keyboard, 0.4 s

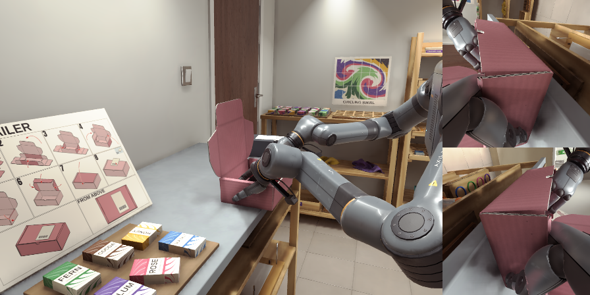R 137 354 1080, -65 69 32, -44 0 -90, 10, tips 17 36 122, 25 62 124, 6 62 123, -14 62 120. L 49 355 879, -69 67 27, -38 -1 -92, 4, tips 14 -32 124, 24 -51 121, 6 -53 121, -13 -53 120. Base. Camera 1240, 0 24 97, 100 1 0

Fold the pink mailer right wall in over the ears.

R> a1 r2 x9 thumb 1 2 -1 index 0 -2 0 middle 0 -1 0 ring 0 -2 0 L> x4
